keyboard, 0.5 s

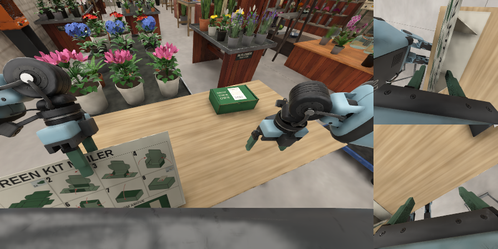R 282 393 226, 1 100 -1, 100 -1 -1, 110. L -245 311 129, 18 86 -47, -30 50 81, 50. Base. Head 0 50. Camera 549, 0 77 64, 100 0 0

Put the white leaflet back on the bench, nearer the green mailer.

L> f2 s1 x40
